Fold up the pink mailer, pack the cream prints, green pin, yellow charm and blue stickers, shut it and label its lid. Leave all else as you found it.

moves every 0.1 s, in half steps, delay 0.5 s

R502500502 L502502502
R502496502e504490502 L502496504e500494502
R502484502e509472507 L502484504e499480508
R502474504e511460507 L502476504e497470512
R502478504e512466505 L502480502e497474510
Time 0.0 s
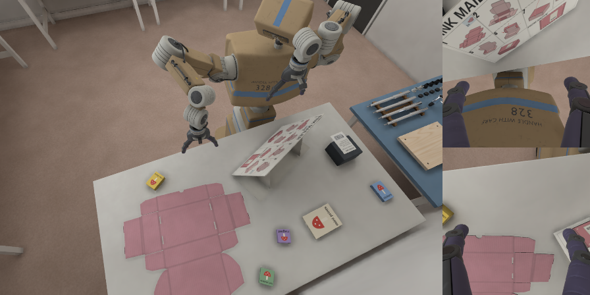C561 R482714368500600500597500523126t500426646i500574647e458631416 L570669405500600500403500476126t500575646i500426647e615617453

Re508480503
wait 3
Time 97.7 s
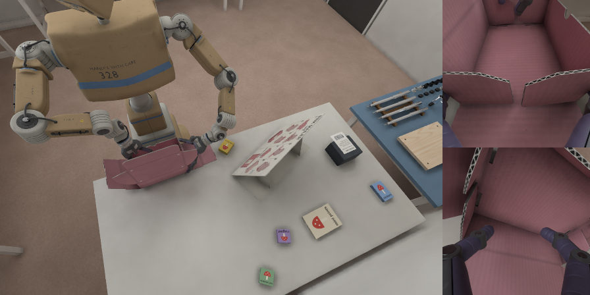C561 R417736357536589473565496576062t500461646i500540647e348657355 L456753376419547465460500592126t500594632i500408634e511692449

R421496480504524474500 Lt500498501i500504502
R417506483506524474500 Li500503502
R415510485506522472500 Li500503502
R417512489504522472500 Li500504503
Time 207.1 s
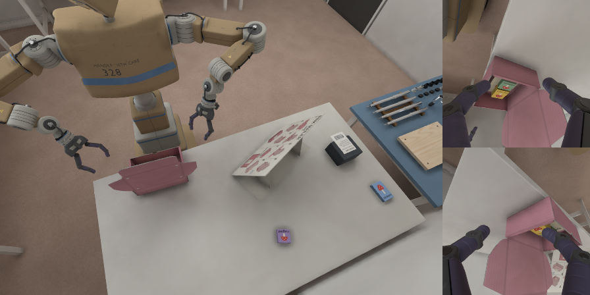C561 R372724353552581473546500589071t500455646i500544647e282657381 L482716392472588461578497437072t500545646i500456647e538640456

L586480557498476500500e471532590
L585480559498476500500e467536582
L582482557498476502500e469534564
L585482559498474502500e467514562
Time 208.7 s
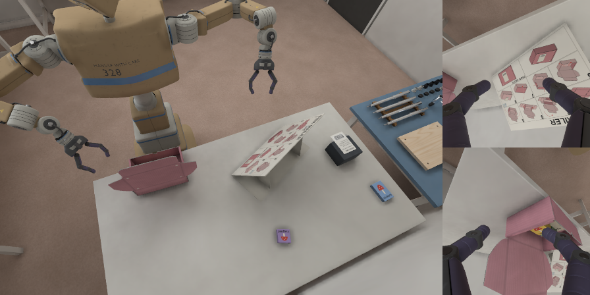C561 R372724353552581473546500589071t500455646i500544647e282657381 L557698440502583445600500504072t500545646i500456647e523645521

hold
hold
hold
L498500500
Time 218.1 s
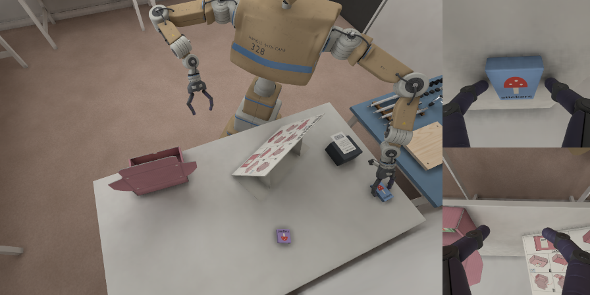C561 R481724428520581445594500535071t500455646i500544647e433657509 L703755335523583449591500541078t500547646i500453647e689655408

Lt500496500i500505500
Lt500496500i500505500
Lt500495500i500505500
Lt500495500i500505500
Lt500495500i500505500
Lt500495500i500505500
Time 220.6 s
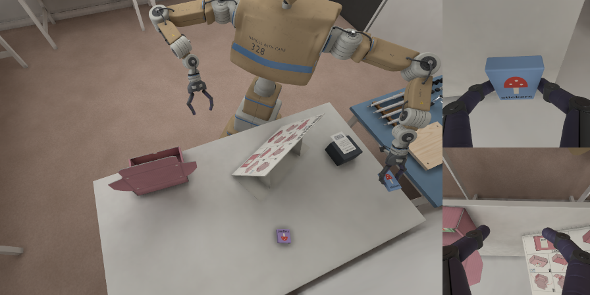C561 R481724428521581445594500535071t500455646i500544647e433657509 L701735342512583446598499522052t500534646i500466646e700648425

L492452548500536500500
L492452548500536500500
L492450548500538502500
L492452546502538502500
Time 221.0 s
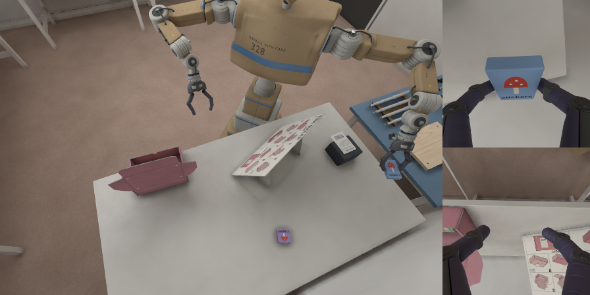C561 R481724428521581445594500535071t500455646i500544647e433657509 L699724352497583444600499494052t500534646i500466646e705646440

L492452546502536502500
L492452548500536502500
L492454546500536502500
L493460540500530500500
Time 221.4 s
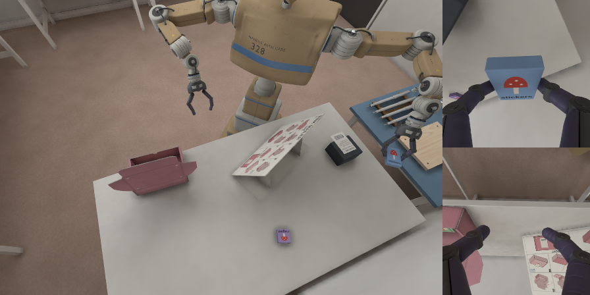C561 R481724428521581445594500535071t500455646i500544647e433657509 L698714361485583446596499472052t500534646i500466646e706643452

L493468532500524500500
L497482518500514502500
L500496506
hold
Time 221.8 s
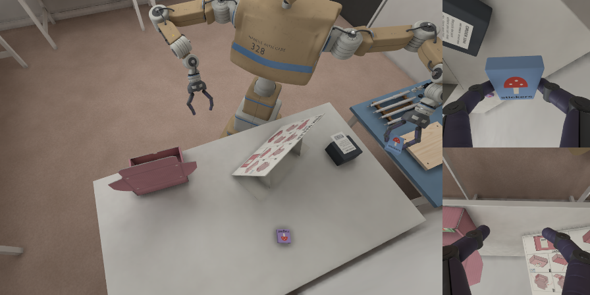C561 R481724428520581445594500535071t500455646i500544647e433657509 L695702372469583454583500444052t500534646i500466646e706637458

hold
hold
hold
B500499501
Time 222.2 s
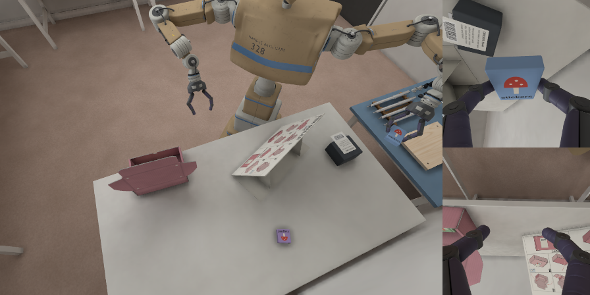C561 R481724428520581445594500535071t500455646i500544647e433657509 L694696378462583458574499433052t500534646i500466646e705633460

B501495503
B503489506
B505482510
B507476514
B509471517
B511465521
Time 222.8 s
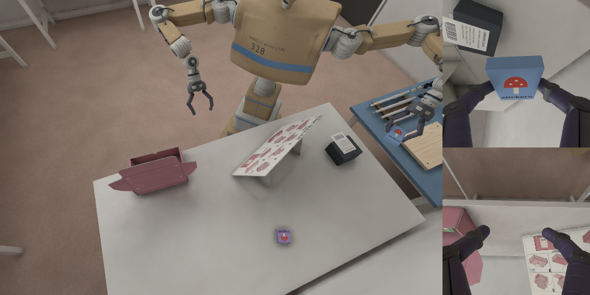C561 R481724428521581445594500535071t500455646i500544647e433657509 L694696378462583458574500433052t500534646i500466646e705633460

B512460524
B514455527
B515450529
B516447531
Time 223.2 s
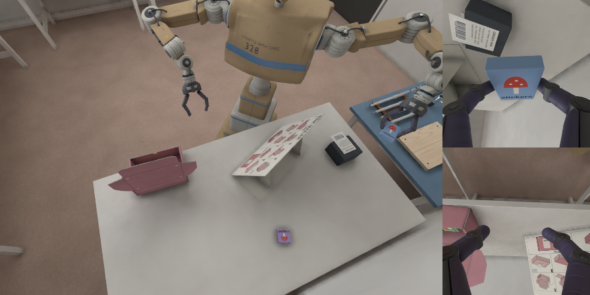C561 R474724426522581446592500538071t500455646i500544647e425657506 L689696384464583457576500435052t500534646i500466646e698633465

B518442534
B519439536
B520437538
B521434540
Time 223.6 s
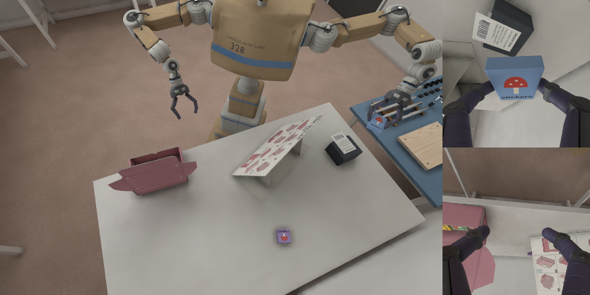C561 R460724421527581448589500545071t500455646i500544647e406657498 L678696395467583454581500441052t500534646i500466646e681633476

B521433539
B522430541
B522430542
B522430542
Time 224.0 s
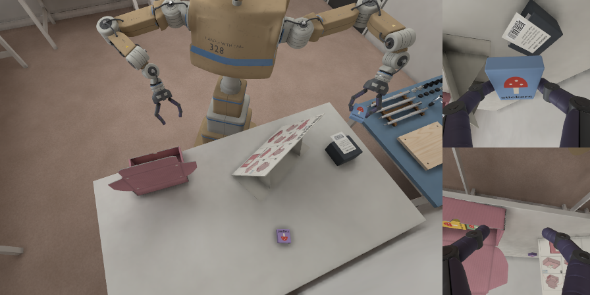C561 R442724413532581451584500555071t500455646i500544647e381657484 L661696410472583451587500450052t500534646i500466646e657633490

B522431541
B521433539
L500502500 B521433539
B520436538
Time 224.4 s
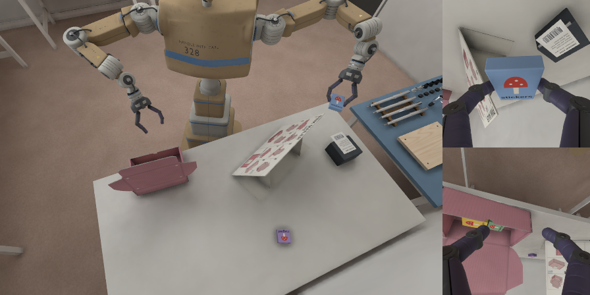C561 R421724401538581455577500564071t500455646i500544647e352657464 L639696424478583448592500461052t500534646i500466646e625633504

B519438537
B518441535
B518443534
B516449530
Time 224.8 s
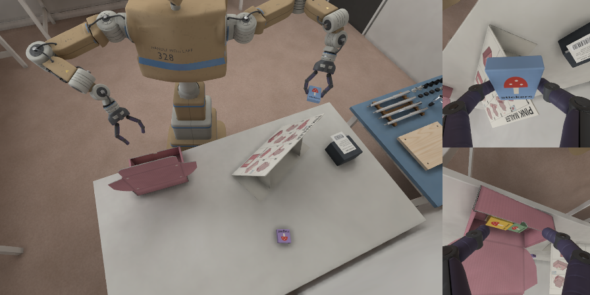C561 R401724385543581460568500573071t500455646i500544647e325657439 L614696436485583446596500473052t500534646i500466646e591633513

B514453528
B513458525
B512461523
B509467519
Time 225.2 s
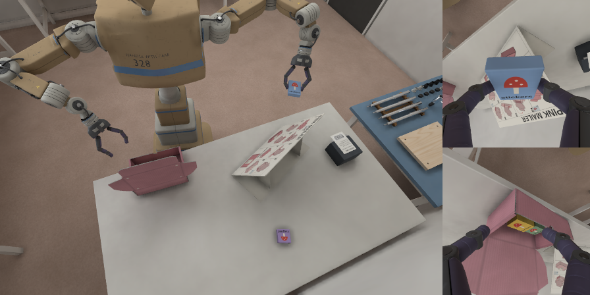C561 R386724370547581465559500581071t500455646i500544647e304657415 L592696444491583444599500484052t500534646i500466646e559633518

B508472516
B506479513
B504485509
B503490505
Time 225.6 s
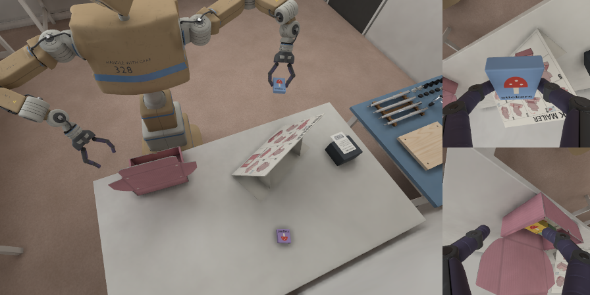C561 R375724357550581469552500585071t500455646i500544647e290657394 L575696448496583444600500492052t500534646i500466646e535633520

hold
hold
hold
hold
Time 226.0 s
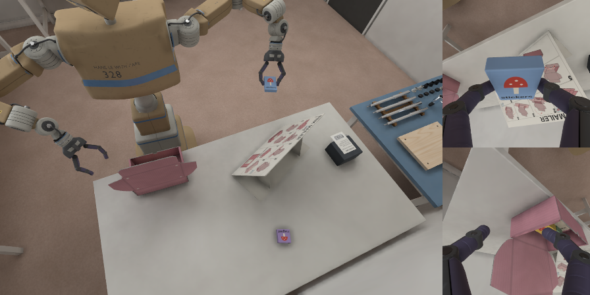C561 R370724350551581471548500587071t500455646i500544647e282657382 L565696450498583444600500497052t500534646i500466646e521633520

hold
L479506486500506500500
L456510468500510500500
L437514455500514500500
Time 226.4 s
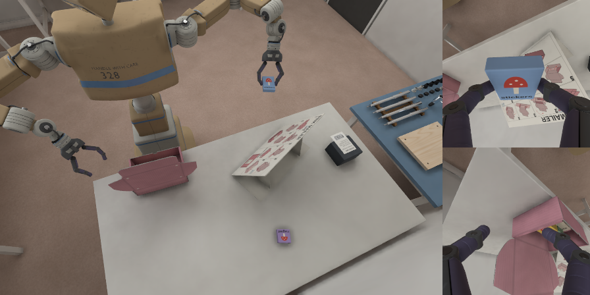C561 R369724349552581472548500588071t500455646i500544647e280657379 L564696450499583444600500497052t500534646i500466646e518633519

L424518446500520500500
L417520439500522500500
L417520439500522500500
L417520439500522500500e524520480
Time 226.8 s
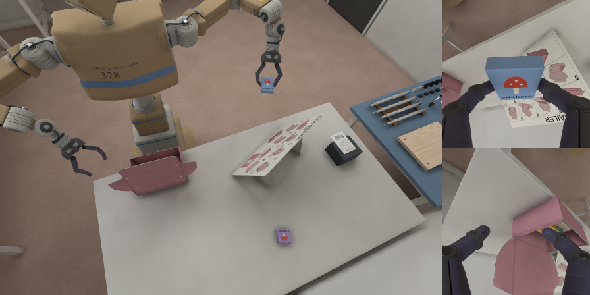C561 R369724349551581472548500588071t500455646i500544647e280657379 L561697448497583444600500494052t500534646i500466646e518633519

L417520441500522502500
L417520441498522502500
L415522439500522500500
L417522441500522500500
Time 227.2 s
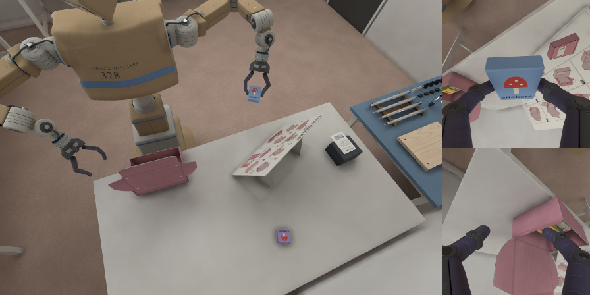C561 R369724349551581472548500588071t500455646i500544647e280657379 L544701436490583445598499480052t500534646i500466646e519635519

L417520439498522500500
L417518439498520500500
L417520441500520502500
L417520439500522502500
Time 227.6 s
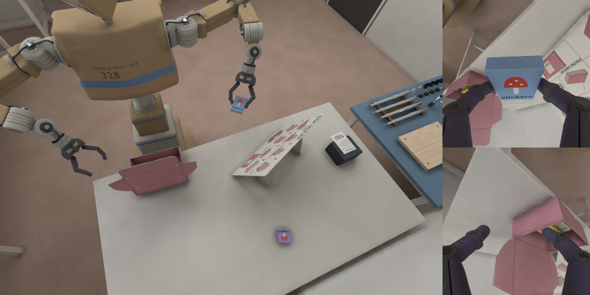C561 R369724349551581472548500588071t500455646i500544647e280657379 L525705422481583448593500464052t500534646i500466646e525639513

L417518439500522500500
L417518441500520500500
L415518439498520500500
L415518437498522500500e498524379
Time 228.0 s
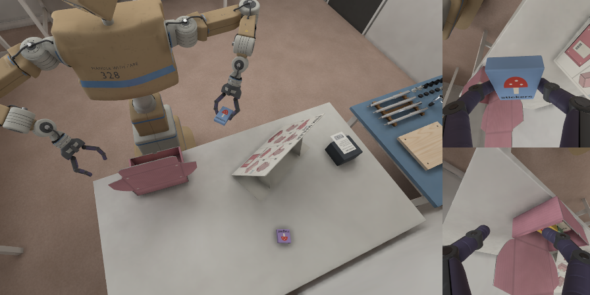C561 R369724349551581472548500588071t500455646i500544647e280657379 L507710409473583452587499450052t500534646i500466646e534642498

L417518439498520500500
L419518441498520500500
L415520439500522500500
L415520439500522500500
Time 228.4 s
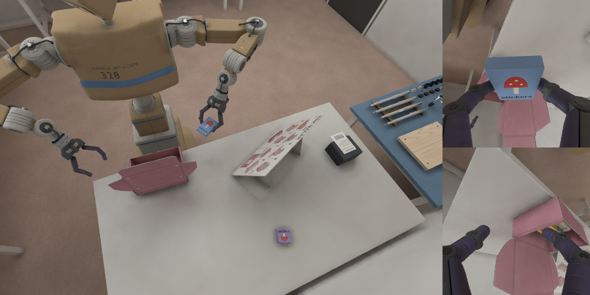C561 R369724349551581472548500588071t500455646i500544647e280657379 L488714395465583457577500437052t500534646i500466646e540648475

L415520439500522500500
L417522441498522500500
L418522443498520500500e437510415
L418524443498520500500e430508420
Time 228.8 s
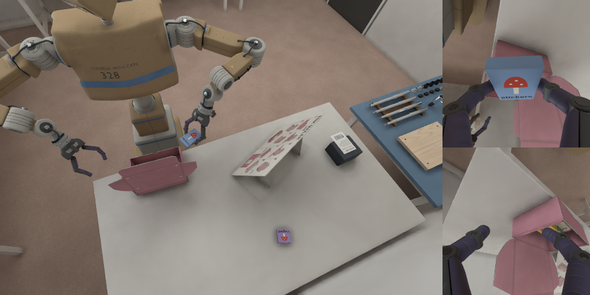C561 R369724349551581472548500588071t500455646i500544647e280657379 L470718382458583463566500425052t500534646i500466646e537653449

L418526445498522500500e424512428
L422528448498522500500e421508435
L429528454498520500500
L443526463498516500500
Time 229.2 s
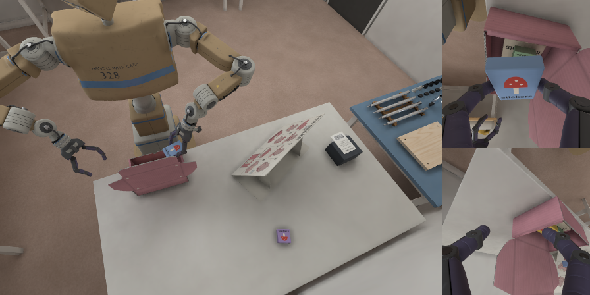C561 R369724349551581472548500588071t500455646i500544647e280657379 L450722368452583471552501415052t500534646i500466646e526658426

L456520472498512500500
L477512484498506500500
L494504496
hold
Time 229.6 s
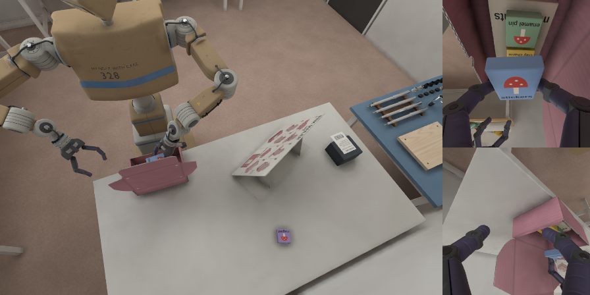C561 R369724349551581472548500588071t500455646i500544647e280657379 L432728356448583480537501407052t500534646i500466646e508660410

hold
hold
hold
hold
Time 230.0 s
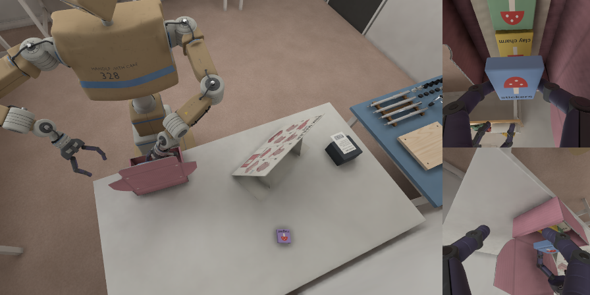C561 R369724349552581472548500588071t500455646i500544647e280657379 L424732351447583484529500404052t500534646i500466646e496661403

L502502502
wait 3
L502518502
L502538502
L502548502
L502544502
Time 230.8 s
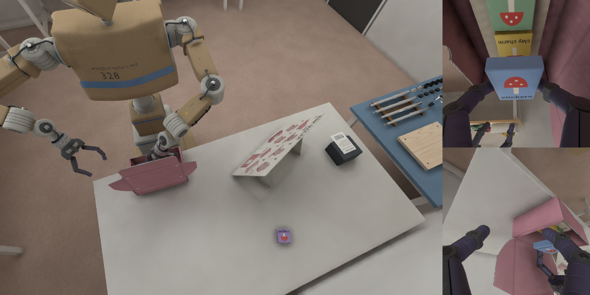C561 R369724349552581472548500588071t500455646i500544647e280657379 L424732351447583483530500405052t500534646i500466646e496661403

L500536502
L502528502
L502516502
hold
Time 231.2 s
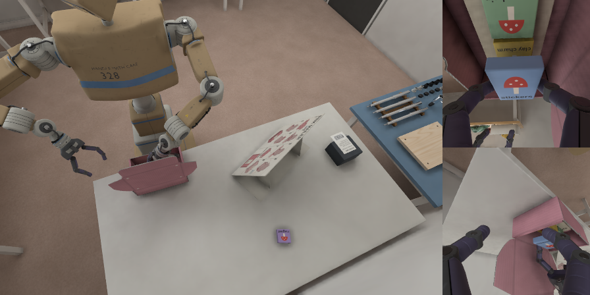C561 R369724349552581472548500588071t500455646i500544647e280657379 L424737351447583484530500404052t500534646i500466646e496663403

L500502502
hold
hold
hold
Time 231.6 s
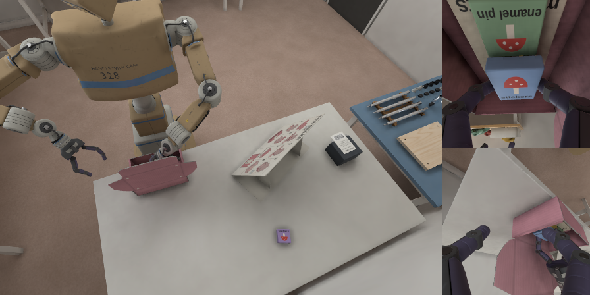C561 R369724349552581472548500588071t500455646i500544647e280657379 L425744351447583483530500404052t500534646i500466646e494668404

Lt500490498i500514497
Lt500499500i500501500
Lt500502500i500498500
Lt500504500i500496500
Lt500510500i500490500
Lt500511500i500490500
Lt500507500i500494500
Lt500502500
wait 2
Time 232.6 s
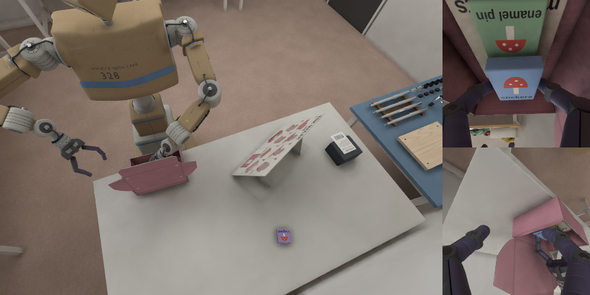C561 R369724349552581472548500588071t500455646i500544647e280657379 L425744351447583483530500405057t500537646i500463646e494668404

L500482502
L500462502
L502446502
L502442502
L500460502
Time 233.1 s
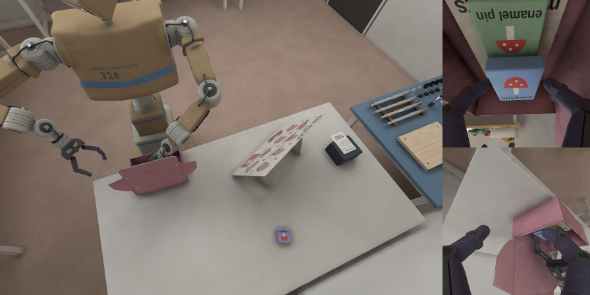C561 R369724349552581472548500588071t500455646i500544647e280657379 L425744351447583483530500405075t500546646i500455646e494668404

hold
hold
hold
R515484491496490494500t500512500i500488500 L517488513498500504500t500488500i500512500
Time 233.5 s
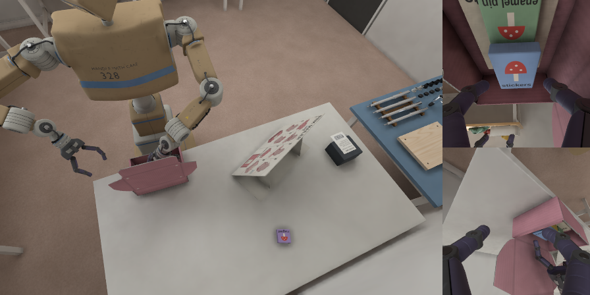C561 R369724349552581472548500588071t500455646i500544647e280657379 L425737351447583483530499405075t500546646i500455646e496664404

R532468481493478487500 L534472527493500507500
R540460475489474485500t500512500i500488500 L551460534489502511500t500488500i500512500
R542456473489472483500t500503500i500497500 L563450535487504515500t500489500i500512500
R544454472489470483500t500506499i500492499 L570442530487504517500t500496499i500507499
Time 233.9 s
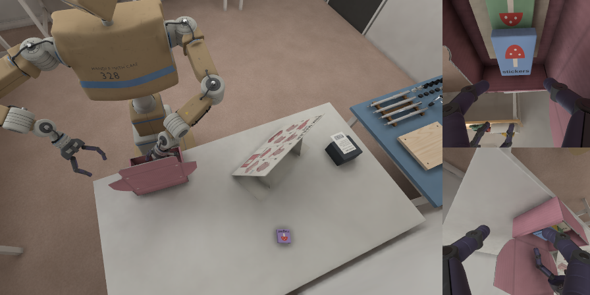C561 R369724349552581472548500588071t500455646i500544647e280657379 L424732351447583483530500405075t500546646i500455646e496661403

R544454472489470483500t500505500i500495500 L572440524486504519500t500497500i500504500
R542454471489470481500i500495500 L577438516484504519500t500496499i500505499
R540454471488470481500t500505499i500493498 L576440508485504517500t500489498i500514497
R542454473487470483500t500512497i500483495 L574438500484502519500t500498500i500503500
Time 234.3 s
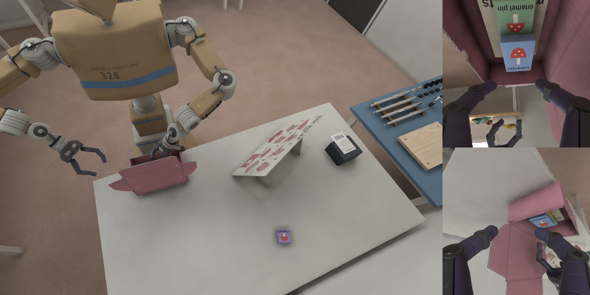C561 R376717345562575476534501594048t500468646i500532647e281656379 L433725356442578478529496405050t500533646i500466646e507661409

R542454473489470483500t500500501i500500501 L573440494484502519500t500493499i500511498
R542454471489470481500t500496501i500505502 L572438484484504519500t500505502i500494502
R540456471489470481500 L565436471484504519500
R538456473489472483500 L547444462485502517500
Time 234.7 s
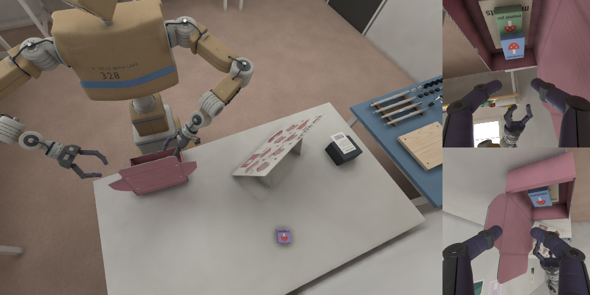C561 R386706338576564487512506599037t500473646i500527646e284656375 L449711360432568472528488405037t500527645i500474646e524659424

R538456475487472483500 L531450458485502515500
R534460477489476483500 L517462461489502511500
R528468482493482487500 L507474468493502507500
R515484493495490494500 L499486484496500504500
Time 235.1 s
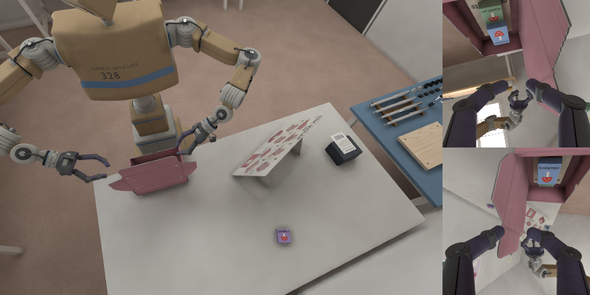C561 R395696332585553501490514599032t500475646i500524646e292655369 L464696357423554466529481406027t500523645i500480645e532655435

L498496496
hold
hold
hold
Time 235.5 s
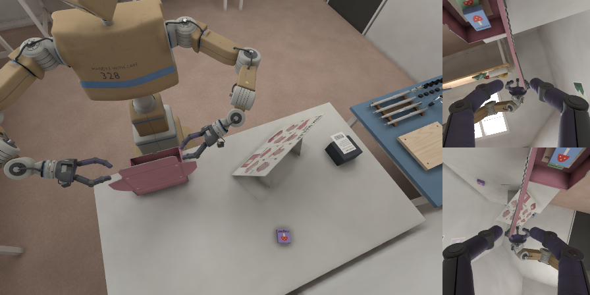C561 R404686327589543515473524593036t500473646i500526647e303653363 L470686348418543463529476407036t500527646i500475646e531653433

hold
R498502500
L498502504
hold
L498500502
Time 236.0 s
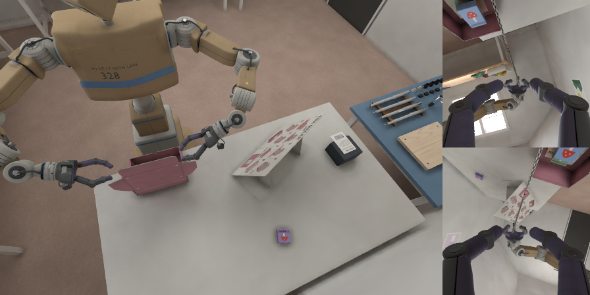C561 R405685326590541517471526592036t500473646i500526647e307651361 L470685346417542462529475408036t500527646i500475646e530653431

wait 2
R519510508t500504500i500495500 L480510494t500494500i500505500
R541520511 L461520485
R545522510t500504500i500495500 L457524480t500494500
R539520509t500504500i500495500 L461520485t500494500i500505500
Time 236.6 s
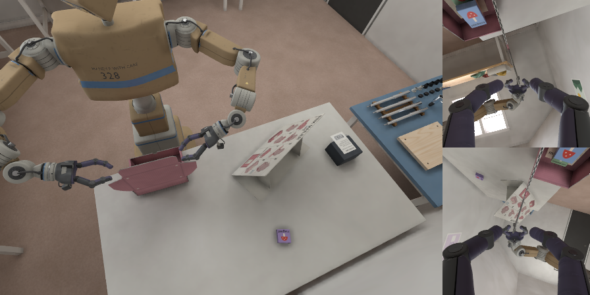C561 R405685326590541517471526592036t500473646i500526647e307651361 L470685346417542462530475408036t500527646i500475646e530653431

R525514508t500504500i500495500 L475512492t500494500i500505500
Rt500504500i500495500 Lt500494500i500505500
Rt500504500i500495500 Lt500494500i500505500
Rt500504500i500495500 Lt500494500i500505500
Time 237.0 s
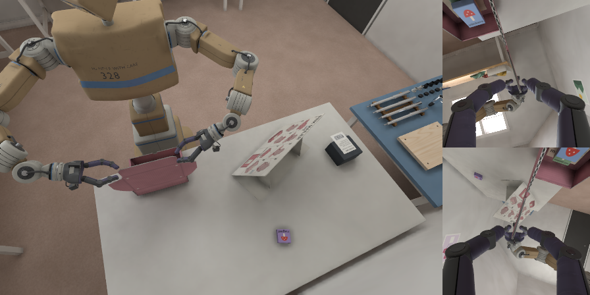C561 R409687327589541517471526592030t500476646i500523647e310653360 L466687345417541462529475408029t500522646i500477647e528654429

Rt500504500i500495500 Lt500494500i500505500
Rt500504500i500495500 Lt500494500i500505500
Rt500504500i500495500 Lt500495500i500505500
R498500504498500498500t500504500i500495500 L498502504496500500500i500505500
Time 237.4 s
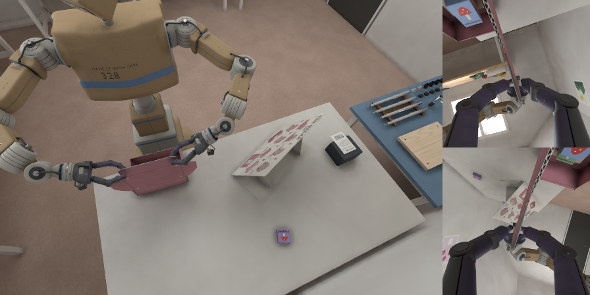C561 R415690328589541517471526592019t500481646i500517647e313655359 L461690342417542462529475408015t500515646i500483647e526656426

R497502512481500492500t500504500i500500499 L497504512480500494500t500498499i500502499e514504521
R495504518461500487500t500504500i500500499 L492504519463500487500t500494497i500507497
R492504521453500484500t500504500 L492506523453500484500t500489495i500512494
R492506521455500484500t500504500e456518521 L492508521453500486500t500487494i500515493
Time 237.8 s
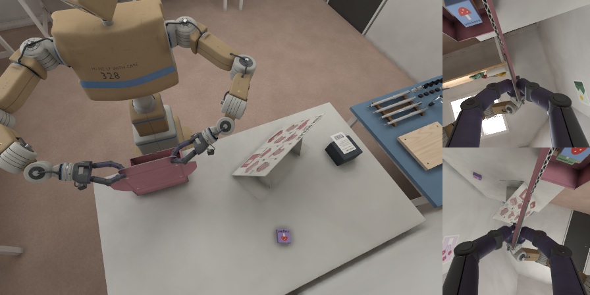C561 R415690328590541517471526592009t500486646i500512647e313655359 L461690342417542462530475408002t500508647i500489647e526656426

R492510521459500487500t500501499i500498499 L494512520459500487500
R492512519463500487500t500504498i500491497 L494514520463500487500
R495514518467500487500t500509495i500486494 L495518518467500489500
R495516516469500489500t500511495i500485494 L495522516469500489500
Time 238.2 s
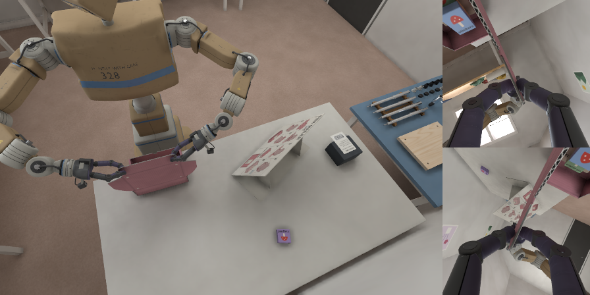C561 R414690330592538509473545585003t500491646i500511646e308657361 L460690344420539454527456415000t500507647i500491646e529657431

R495520516469500489500i500487494 L497526516469500489500
R495522514471500490500t500512495i500488495 L497528514469500489500
R495524512471500492500t500511495 L497530512469498487500
R495526512471500492500t500512494 L497532512471498488500t500486493i500510495
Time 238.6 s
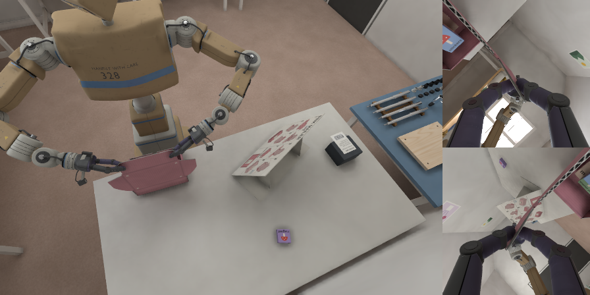C561 R413691333595530499479571568001t500491646i500509646e300661366 L459690348423530444522430432000t500507647i500491646e532662440

R495526510469500489500 L499530510471500490500
R495526508469502489500 L499530508469500489500
R496524506469502489500 L500530506469500489500
R496526504469500489500 L500530506469498489500
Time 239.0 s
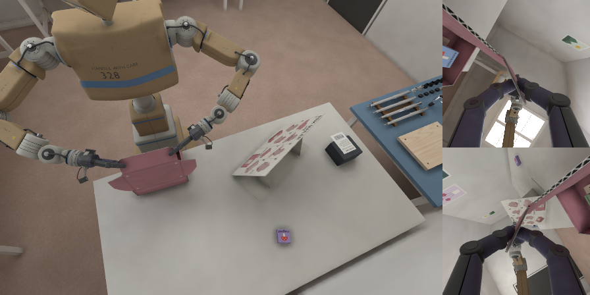C561 R412694336597522493485586549000t500491646i500507645e296666369 L458693351425521438516414451000t500508647i500494645e533666445

R498526502469500489500 L502528502469498487500
R498526502469500489500 L502528500469500487500
R498526500469500489500 L502530500469500489500
R498524498469500489500 L502528498469498489500
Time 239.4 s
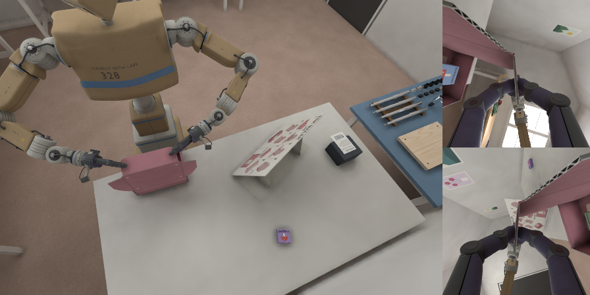C561 R412697338598514489490595531000t500492645i500507645e295671372 L457697352426513434510405470000t500507646i500493645e533671448

R498524496469500489500 L502528496471498490500
R500522496471500492500 L504526494473500490500
R498518498482500495500 L502520496483500493500
R498510500
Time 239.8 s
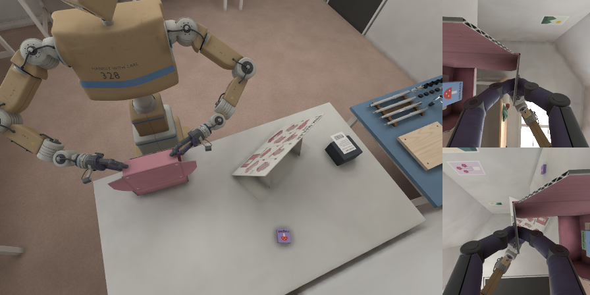C561 R412702338599502487499600504000t500493645i500507646e296677374 L457701352426502432501400496000t500507646i500493645e530677448

hold
hold
L500502502500500500500
hold
